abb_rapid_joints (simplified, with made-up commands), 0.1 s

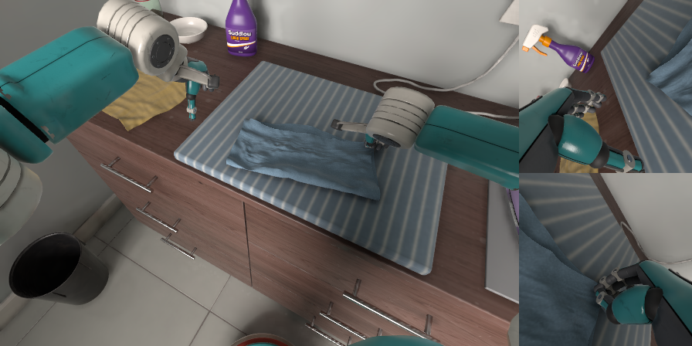R joints 46 69 -55 107 32 -77 83, 365 -308 871, 2 -3 -100, 73 -68 3, 0, tips 11 35 77, 14 38 81, 2 38 80, -9 38 81, -18 39 72. L joints 89 8 -81 58 67 -58 23, 478 -29 953, 0 0 -100, -87 50 0, 63, tips 10 7 81, 14 -69 82, 2 -70 82, -9 -70 80, -19 -68 68. Torso joints 353. Camera 112 -23 1233, 56 -17 -81, -28 -96 0
T_ROB_R: MoveAbsJ [45.5,69.0,-54.5,107.1,32.3,-76.8,83.4], v10, fine, tool0;
T_ROB_R: g_MoveTo 0.0;
T_ROB_R: Set_thumb [10.9,34.5,76.9];
T_ROB_R: Set_index [13.8,38.2,81.3];
T_ROB_R: Set_middle [2.5,37.7,80.4];
T_ROB_R: Set_ring [-8.7,38.0,80.6];
T_ROB_R: Set_little [-18.5,39.2,72.4];
T_ROB_L: MoveAbsJ [88.9,8.2,-81.2,58.1,67.2,-58.5,22.8], v10, fine, tool0;
T_ROB_L: g_MoveTo 63.4;
T_ROB_L: Set_thumb [9.9,7.5,81.1];
T_ROB_L: Set_index [14.1,-69.2,82.2];
T_ROB_L: Set_middle [2.4,-69.8,82.4];
T_ROB_L: Set_ring [-8.7,-70.0,80.3];
T_ROB_L: Set_little [-18.7,-68.3,67.8];
Set_torso [352.7];

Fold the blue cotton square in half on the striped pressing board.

T_ROB_R: g_MoveTo 12.0;
T_ROB_R: Set_thumb [9.9,19.6,82.5];
T_ROB_R: Set_index [13.7,42.2,83.1];
T_ROB_R: Set_middle [2.5,41.7,82.4];
T_ROB_R: Set_ring [-8.7,42.7,80.6];
T_ROB_R: Set_little [-18.5,43.3,72.4];
T_ROB_L: MoveAbsJ [88.9,8.1,-81.2,58.0,67.2,-58.5,22.8], v10, fine, tool0;
T_ROB_L: Set_thumb [9.4,8.1,81.2];
T_ROB_L: Set_index [14.1,-69.4,82.3];
T_ROB_L: Set_middle [2.5,-69.9,82.4];
T_ROB_L: Set_ring [-8.7,-70.2,80.3];
T_ROB_L: Set_little [-18.7,-68.5,67.8];
